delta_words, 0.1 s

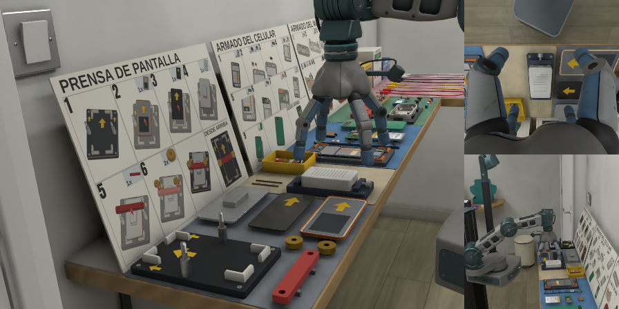R 184 281 918, 0 100 0, -96 0 -29, 158, tips 0 -89 157, 88 0 158, 0 88 158, -88 0 158. Camera 379, -2 30 96, 100 8 0

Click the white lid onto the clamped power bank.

R right 30 up 22 near 19 tipaway 0 open 2t500496500i505500500m500505500r495500500
